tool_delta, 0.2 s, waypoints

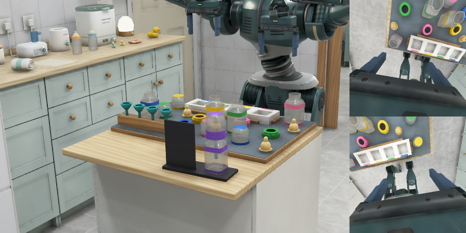R 100 287 2007, 0 100 0, -81 0 58, 110. L 340 329 1762, 0 100 0, -82 0 58, 110. Base. Camera 1401, -1 30 95, 100 4 0

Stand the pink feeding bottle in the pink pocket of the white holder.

L500496506 B499500500
